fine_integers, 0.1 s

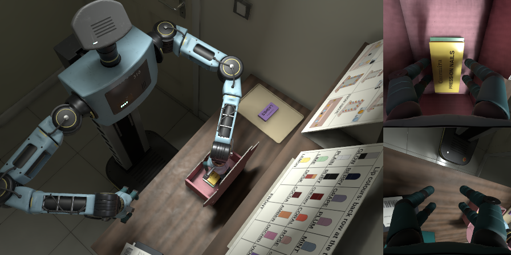R 345 -286 1014, -9 25 -96, -31 91 26, 45, tips 19 -31 131, 19 31 131, -19 31 131, -19 -31 131. L 486 65 872, 0 0 -100, -100 0 0, 63, tips 19 39 131, 19 -40 131, -19 -40 131, -19 39 131. Base. Camera 713 -340 2151, -31 34 -89, 76 65 -1
34521,-28551,101433,5072,-30277,-4071,4541,1855,-3090,13110,1857,3070,13122,-1857,3125,13078,-1857,-3087,13083,48567,6525,87168,22256,-22150,-26,6300,1856,3930,13075,1857,-3990,13111,-1857,-3965,13119,-1857,3901,13104,0,0,0

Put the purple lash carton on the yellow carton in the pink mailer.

34518,-28564,101430,5068,-30269,-4070,4562,1855,-3095,13106,1857,3080,13075,-1857,3144,13064,-1857,-3110,13069,48611,6511,87312,22255,-22150,-27,6453,1856,4049,13071,1857,-4017,13104,-1857,-3992,13113,-1857,4078,13099,-1,1,1
